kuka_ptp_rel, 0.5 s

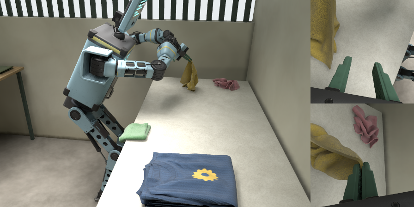R joints 108 -15 -67 77 30 -84 -28, 567 219 1044, 69 34 -64, 63 15 76, 3. L joints 67 88 -28 114 123 -73 -48, 429 352 1003, 17 -62 -76, -95 -31 3, 36. Torso joints 383. Base. Camera 554 -1647 1540, -11 90 -41, 99 12 0

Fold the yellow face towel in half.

R: PTP_REL {A1 5.21, A2 3.46, A3 10.60, A4 6.77, A5 11.22, A6 -10.52, A7 2.88}
R: GRIP(0.3)
L: PTP_REL {A1 -0.21, A2 0.00, A3 -0.16, A4 0.00, A5 -0.07, A6 0.20, A7 -0.14}
SET_torso({t1 1.5})
